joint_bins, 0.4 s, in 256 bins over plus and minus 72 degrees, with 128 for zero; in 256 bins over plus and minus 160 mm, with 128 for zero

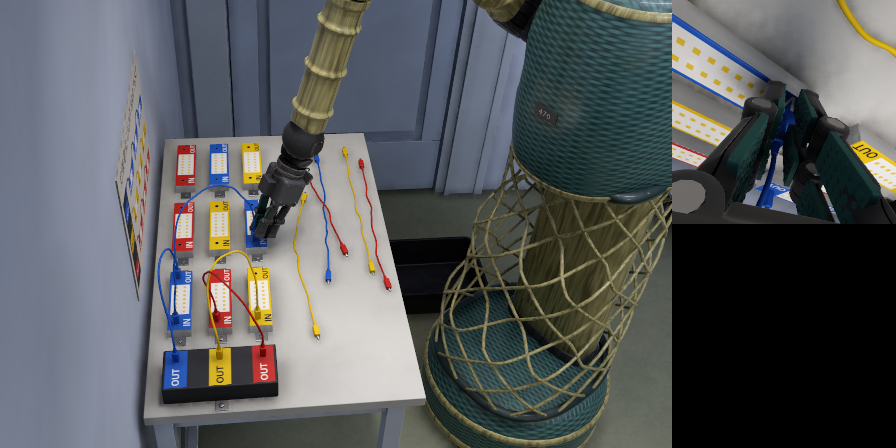R joints 129 -2 -4 116 -13 10 20, 735 -257 55, 40 -4 -92, 13 99 1, 11. Torso joints 715. Camera 1385 810 1219, -46 -58 -68, -81 59 4

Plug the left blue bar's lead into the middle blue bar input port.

126 128 128 127 128 129 128 0 128
